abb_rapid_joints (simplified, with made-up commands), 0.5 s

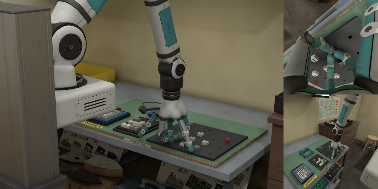R joints 5 40 122 1 17 -12, 478 -34 27, 0 0 -100, 99 11 0, 15, tips 0 -15 133, 102 -33 139, 9 13 133, -10 13 133, -102 -33 139. Torso joints 743. Base. Camera -658 -990 640, 69 66 -29, 69 -72 0
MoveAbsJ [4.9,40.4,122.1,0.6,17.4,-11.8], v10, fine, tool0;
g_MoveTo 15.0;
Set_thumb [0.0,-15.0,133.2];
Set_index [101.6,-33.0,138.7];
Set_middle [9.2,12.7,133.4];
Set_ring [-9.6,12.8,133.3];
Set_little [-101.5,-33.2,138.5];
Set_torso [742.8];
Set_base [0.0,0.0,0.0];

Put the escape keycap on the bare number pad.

MoveAbsJ [4.8,39.5,122.3,0.5,18.0,-11.7], v10, fine, tool0;
g_MoveTo 0.0;
Set_thumb [0.0,-8.8,128.4];
Set_index [94.3,-30.2,143.1];
Set_middle [5.0,7.5,128.5];
Set_ring [-5.5,7.5,128.4];
Set_little [-93.7,-30.6,143.6];
Set_base [0.1,-0.1,0.0];
